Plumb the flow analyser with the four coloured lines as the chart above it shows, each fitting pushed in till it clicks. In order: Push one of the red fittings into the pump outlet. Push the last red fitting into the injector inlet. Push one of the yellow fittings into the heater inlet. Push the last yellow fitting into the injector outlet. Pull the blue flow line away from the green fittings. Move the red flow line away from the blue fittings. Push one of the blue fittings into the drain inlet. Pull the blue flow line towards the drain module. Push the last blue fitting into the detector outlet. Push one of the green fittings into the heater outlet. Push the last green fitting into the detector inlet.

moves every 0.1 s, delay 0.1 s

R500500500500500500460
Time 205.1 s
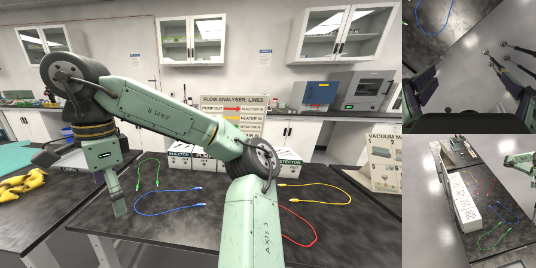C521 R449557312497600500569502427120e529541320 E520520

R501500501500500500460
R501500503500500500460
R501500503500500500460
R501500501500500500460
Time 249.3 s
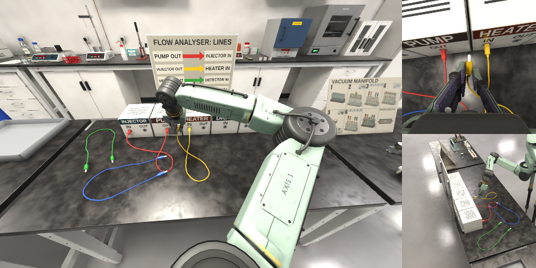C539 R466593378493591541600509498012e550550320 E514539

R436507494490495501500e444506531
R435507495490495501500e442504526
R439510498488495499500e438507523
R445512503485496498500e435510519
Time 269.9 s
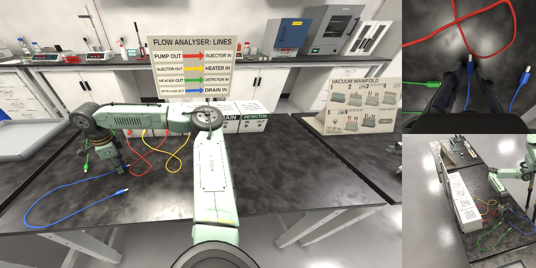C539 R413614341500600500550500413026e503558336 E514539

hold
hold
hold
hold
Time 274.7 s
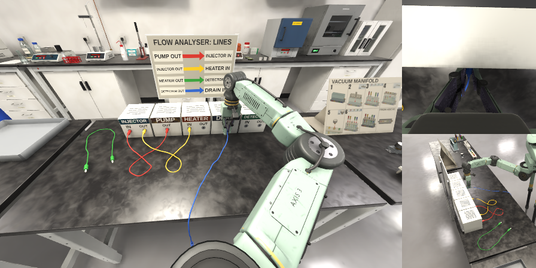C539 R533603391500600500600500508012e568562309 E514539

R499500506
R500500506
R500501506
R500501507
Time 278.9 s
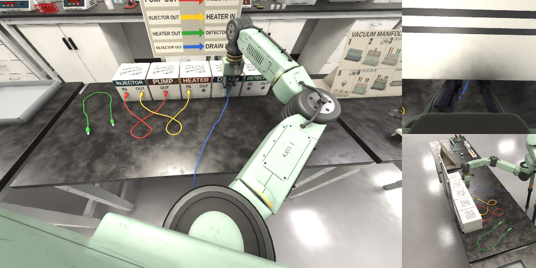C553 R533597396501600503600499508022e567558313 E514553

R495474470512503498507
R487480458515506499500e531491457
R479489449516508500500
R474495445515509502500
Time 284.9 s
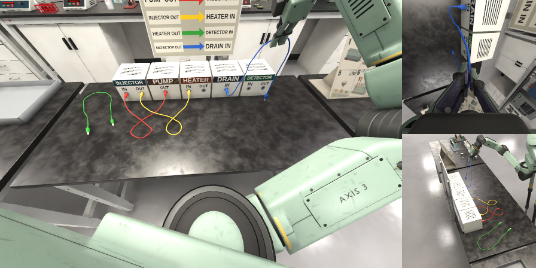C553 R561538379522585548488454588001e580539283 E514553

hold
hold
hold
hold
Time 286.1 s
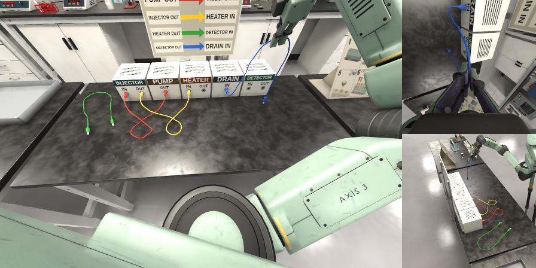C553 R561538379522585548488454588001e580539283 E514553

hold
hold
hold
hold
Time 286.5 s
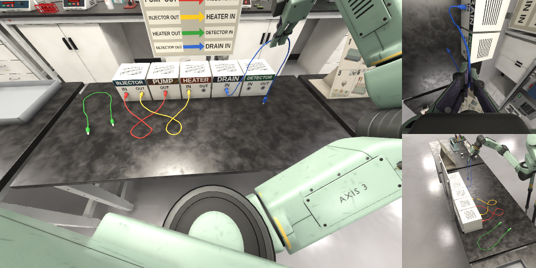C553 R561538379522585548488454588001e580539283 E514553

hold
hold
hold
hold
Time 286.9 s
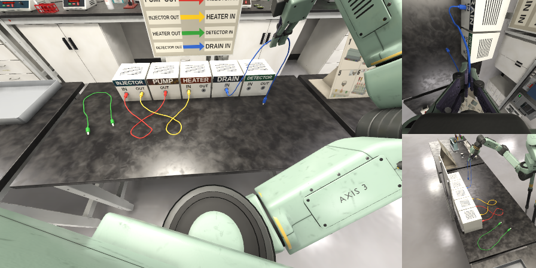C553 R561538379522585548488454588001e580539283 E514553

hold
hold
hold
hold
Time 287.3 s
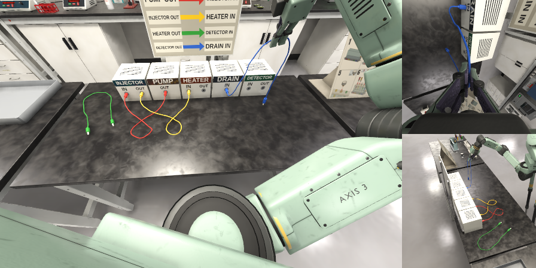C553 R561538379522585548488454588001e580539283 E514553

hold
hold
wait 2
R499504495500502501500
R498510489500504502500
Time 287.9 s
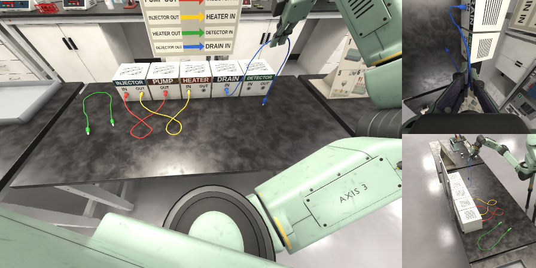C553 R561538379522585548488454588001e580539283 E514553

R495519480499507505500
R493527473498509507500e512513483
R492533467497512508500e512507472
R491536463496513508500e511503466
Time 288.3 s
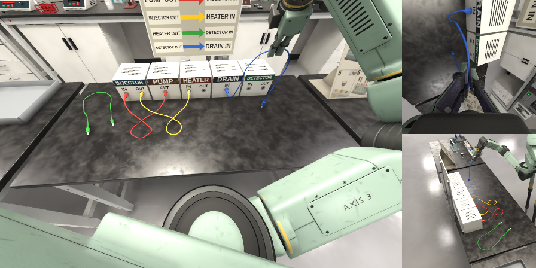C553 R559548370521587545501454589001e585543275 E514553

R490537462496513508500e510507469
R489537464495511508500e509511475
R487539467494510508500e505502472
R485537470494508507500e502499477
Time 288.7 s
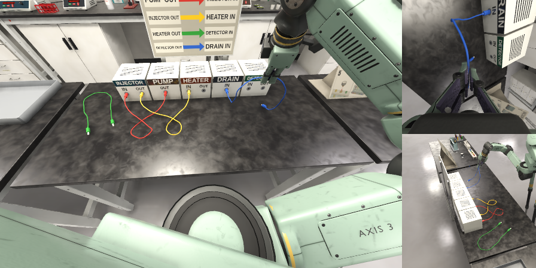C553 R555563355518591537521459589001e588546262 E514553

R483538471493506506500e503505484
R482538474492503505500e504511493
R482537478491501505500e504513499
R481535480490500505500e504512501
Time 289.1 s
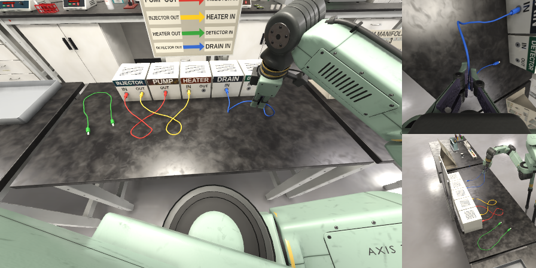C553 R549577345514595528530469590001e589548257 E514553

R479536481490499505500e503511504
R479536482491498504500
R479535482491498504500
R479534483491498505500
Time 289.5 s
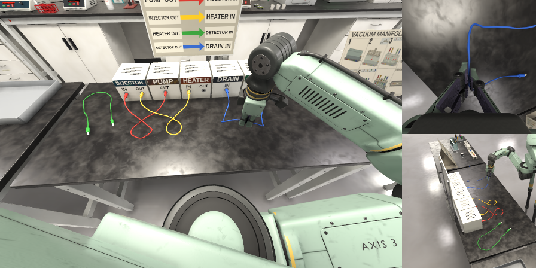C553 R539594336507599514531484594001e591554259 E514553

R479533483491498505500
R482530485492498504500e502511506
R487521489495498503500
R492513493497499502516
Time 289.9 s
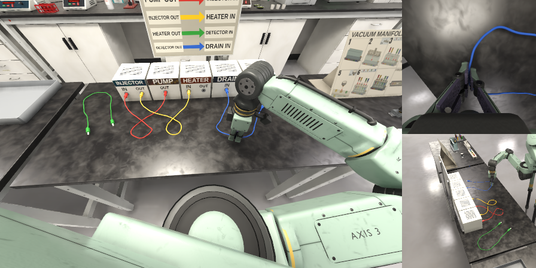C553 R532606330502600503529496596001e592559262 E514553

R496506497
R499502499499500500500
hold
hold
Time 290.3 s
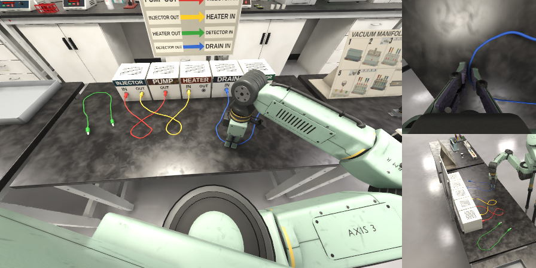C553 R530610328500600500528500596014e592560263 E514553

hold
R500499500500500500506
R500494500500501500500
R501488501501503500511
R504476504503509499500
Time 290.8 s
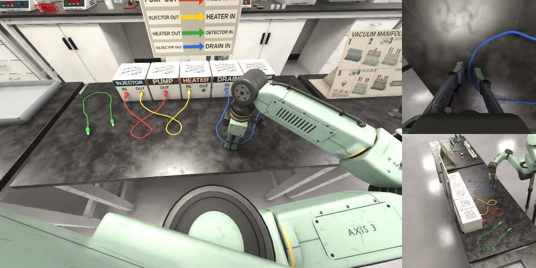C553 R530609328500600500528500596023e592560263 E514553

R509468510507516498500
R518469520514525496500e496477485
R526478528521532495500e497481478
R530485533524535497500e499489477
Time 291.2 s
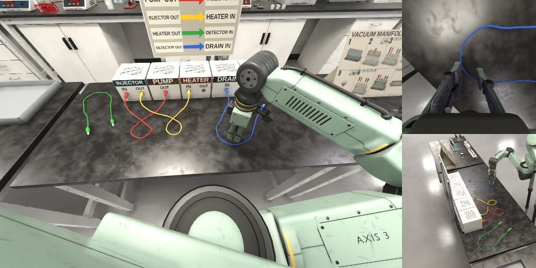C553 R534597332504599511549489587029e591553259 E514553

R533489535525536500500e500496481
R534492536522537504500e501500489
R535495537520538508500e502505496
R537498539517539512500e502508505
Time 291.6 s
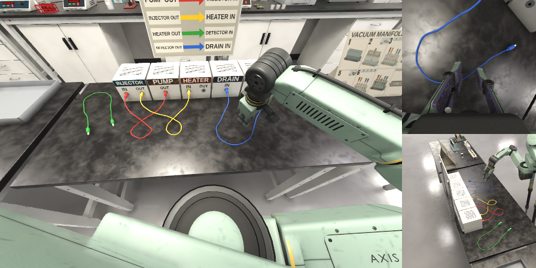C553 R547592346517591537583467544029e590550253 E514553

R537501539514538514500e502510513
R535502537511536515500e501509518
R530504533509532514500e501509518
R523504525506524511500e500507516
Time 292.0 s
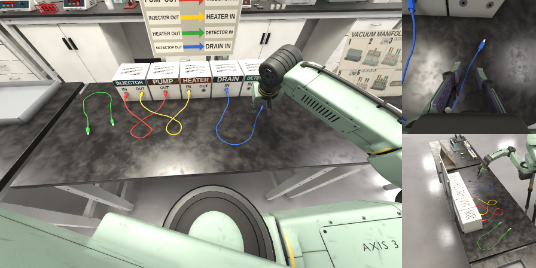C553 R562592362523587543597481487029e591553257 E514553

R515503515503515507500
R507502507502508503500
R502501502501503501500
hold
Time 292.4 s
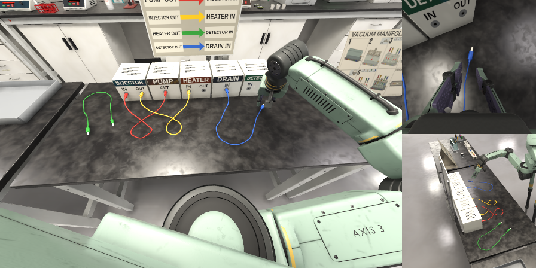C553 R569593369524587542592494461029e591555262 E514553

R500500500
hold
R502503503497501503500
R504507507492503506500
R508514514485507511500
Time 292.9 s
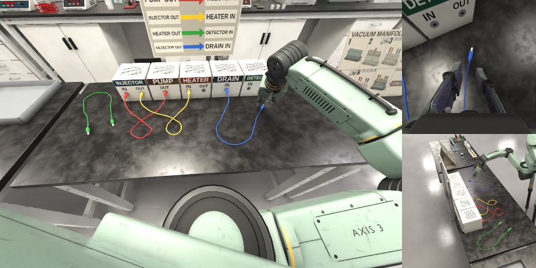C553 R570594370521589540592496460029e591556266 E514553

R511520519479510515500
R512525520477512516500
R510526518479511513500e482506553
R506523511486507508500e487506533
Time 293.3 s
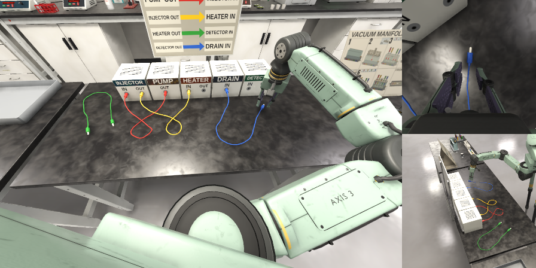C553 R574603378505599509586501448029e585558287 E514553

R503518505494503503500
R502512501
R501506500500500500471
R500503500
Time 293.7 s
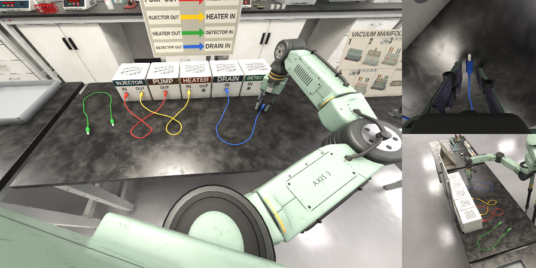C553 R575609380500600500583500444029e583560291 E514553

R500502500
hold
hold
hold
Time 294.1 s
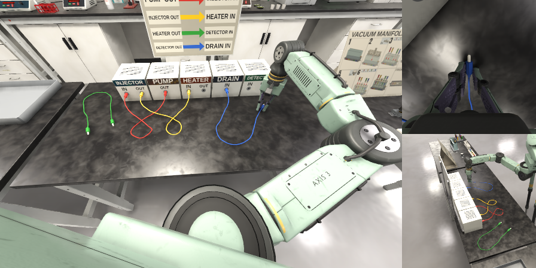C553 R575610380500600500583500445013e583561291 E514553

hold
hold
hold
hold
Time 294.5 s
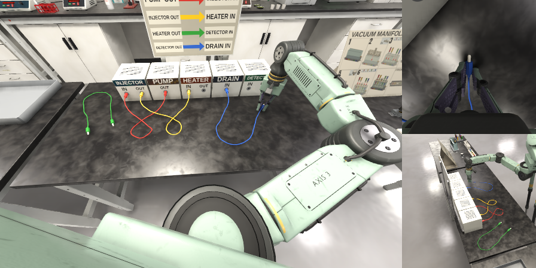C553 R575610380500600500583500445012e583561291 E514553

R500496500
R500490500
R501481501500498500500
R502475504500494500500
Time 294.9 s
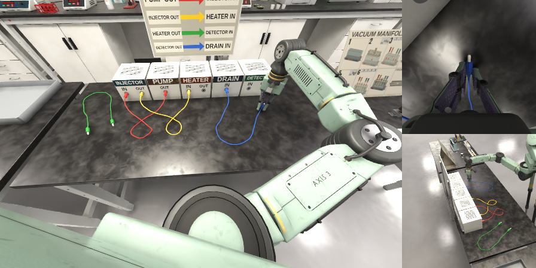C553 R575608380500600500583500445012e583560291 E514553

R506478511500483500500
R510485518500472500500e488492518
R512494522500465499500e486495523
R511499524501465499500e486501523
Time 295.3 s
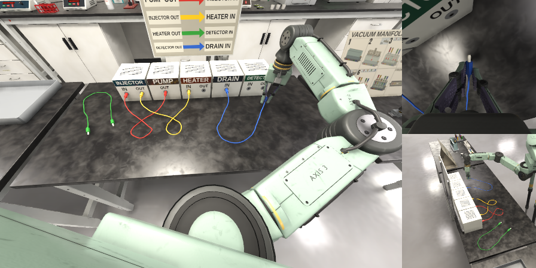C553 R578600384499600500594501465012e580557296 E514553

R508502524501473499500e485502523
R505502521500484499500
R502501515500492499500
R501500508
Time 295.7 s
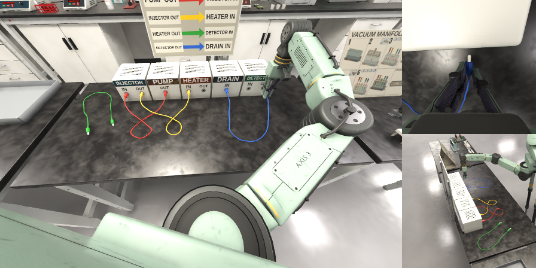C553 R581600394500600499600500503012e573557306 E514553

R500500504
R500500501
hold
hold
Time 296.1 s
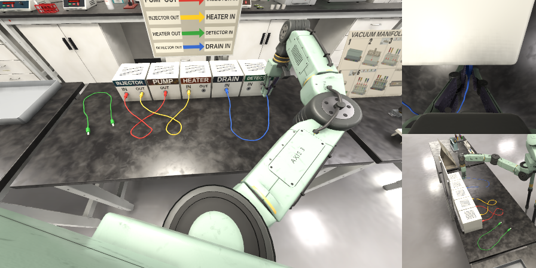C553 R581600396500600500600500506012e571557308 E514553

R500500501
R500499502500499500500
R500499504
R500500505500499500500
R500500506
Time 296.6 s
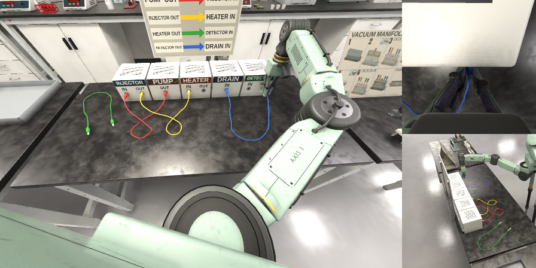C553 R581599397500600500600500507012e571557309 E514553

R500500505
R500500505
R500500505
R500501506
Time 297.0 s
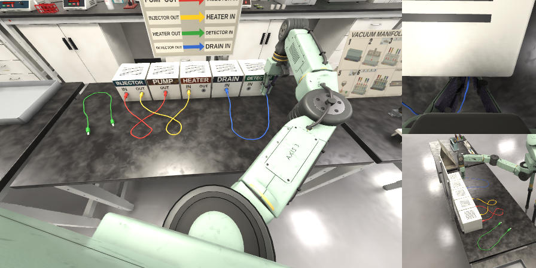C553 R581599399500600499600500507012e568557312 E514553

R500501507
R500501508
R500501508
R500501509
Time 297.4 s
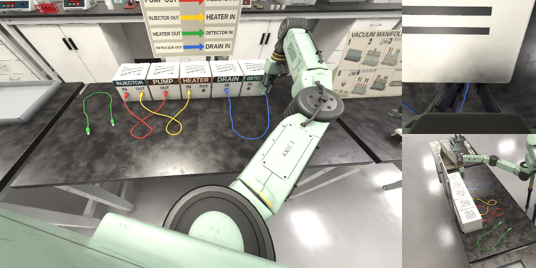C553 R581599400500600499600500507012e566557314 E514553

R499501510
R499501509
R500501507
R500501506
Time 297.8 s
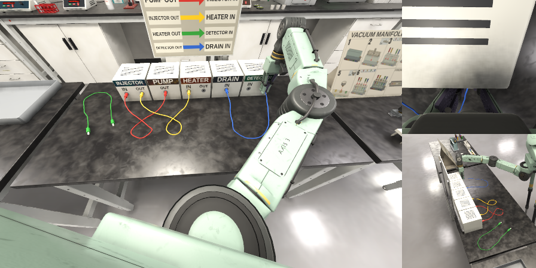C553 R581599402500600498600500508012e563557317 E514553

R500501504
R500501501
R500501499
R500501499
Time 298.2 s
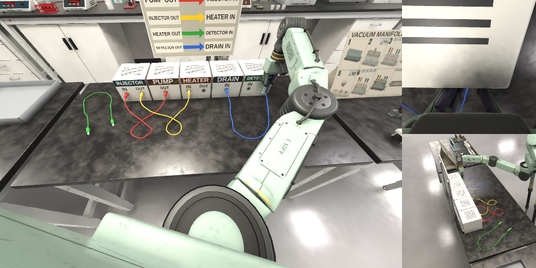C553 R581599402500600499600500508012e564557316 E514553

hold
hold
R500501499500500500510
R500501499500500500509
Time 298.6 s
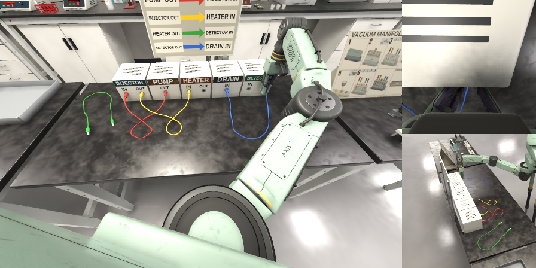C553 R581600401500600500600500507012e566557314 E514553

hold
hold
R500498499
R500494497502497499500
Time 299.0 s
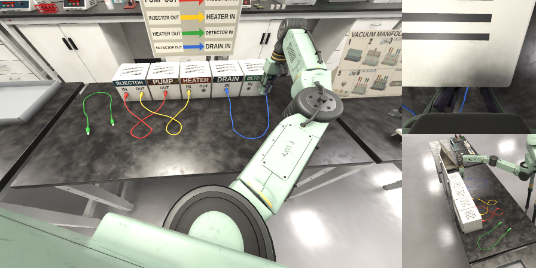C553 R581600401500600500600500507021e566557314 E514553

R500487492504493498507
R498477485507487496500e524488467
R488473480509480495509e528486458
R468478479510472495500e527492457
